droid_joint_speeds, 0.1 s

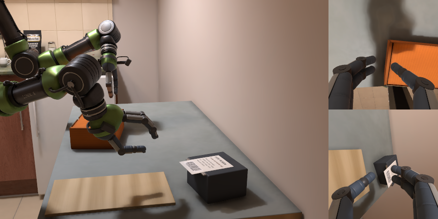R joints 30 10 99 17 -99 -32, 609 -394 132, 83 18 -53, 55 -5 83, 32, tips 0 -25 146, 12 24 146, -12 24 147. L joints -2 15 102 43 -113 100, 534 135 141, 4 0 -100, -17 -99 -1, 30, tips 0 24 145, 12 -23 146, -12 -23 147. Torso joints 658. Base. Camera 522 -1218 444, 15 95 -27, 99 -16 0

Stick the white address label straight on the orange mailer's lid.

[0.19, 0.31, -0.63, -0.07, 0.57, -0.58, 0.75, 0.000, 0.000, 0.000, 0.000, 0.000, 0.000, 0.000, 0.000, 0.000, 0.00, 0.00, 0.00, 0.00, 0.00, 0.00, 0.76, 0.000, 0.000, 0.000, 0.000, 0.000, 0.000, 0.000, 0.000, 0.000, 0.000, 0.000, 0.000, 0.00]
